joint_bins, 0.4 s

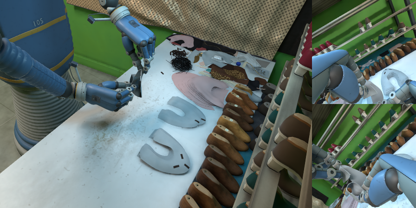R joints 102 15 29 114 -33 70 52, 669 51 169, 29 94 -17, 96 -29 0, 0, tips 25 63 199, 30 84 200, 11 72 101, -18 69 90. L joints 151 -12 16 123 22 29 -5, 692 74 280, 30 -8 -95, -95 3 -30, 0, tips 26 -71 195, 29 -96 198, 11 -72 101, -19 -68 90. Torso joints 214. Camera 1125 -634 916, -30 63 -72, 85 52 11

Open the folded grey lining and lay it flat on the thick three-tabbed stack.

128 128 128 128 128 128 128 0 128 128 128 128 128 128 128 128 128 128 128 128 128 128 128 128 128 128 128 0 128 128 128 128 128 128 128 128 128 128 128 128 128
